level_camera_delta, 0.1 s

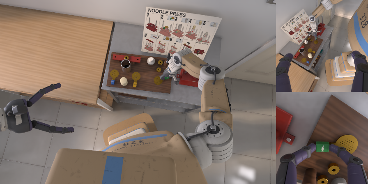R 184 1112 317, -5 100 -2, -95 -5 -32, 27, tips 0 -21 146, 0 23 147. L -239 557 60, 72 64 27, 34 1 -94, 126, tips 0 75 146, 0 -74 147. Base. Camera 1921, 0 98 19, 100 0 0

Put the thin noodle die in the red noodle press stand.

R500500500500500500481t500528486i500460479 L500500500 B500500500
